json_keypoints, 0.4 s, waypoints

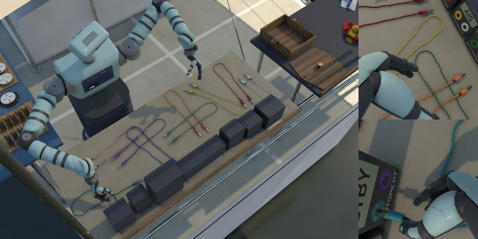R 676 -287 57, 70 54 -46, 0 -65 -76, 18, tips 12 18 104, 13 61 106, 6 36 62. L 438 421 219, 56 -66 -50, -17 -68 71, 81, tips 13 10 103, 18 -89 104, 3 -90 105. Base. Camera 1364 -318 1628, -45 30 -84, 60 80 -3
{"right": {"points": [591.4, -352.5, 112.0, 675.9, -275.1, 71.6, 676.0, -299.7, 42.5], "thumb": [12.3, 18.1, 104.5], "index": [12.6, 61.2, 105.7], "middle": [5.7, 36.3, 62.1]}, "left": {"points": [371.0, 500.4, 278.6, 429.6, 386.9, 254.2, 446.9, 455.7, 182.9], "thumb": [12.7, 10.3, 103.3], "index": [17.8, -89.1, 104.2], "middle": [3.5, -89.6, 105.2]}, "base": [0.0, 0.0, 0.000]}

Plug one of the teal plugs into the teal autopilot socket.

{"right": {"points": [614.7, -337.0, 93.5, 700.7, -261.9, 53.7, 701.6, -281.3, 30.6], "thumb": [12.8, 23.3, 104.5], "index": [13.1, 54.0, 105.2], "middle": [5.7, 36.2, 62.7]}, "left": {"points": [371.2, 500.4, 278.6, 429.8, 386.9, 254.0, 447.1, 455.7, 182.8]}}
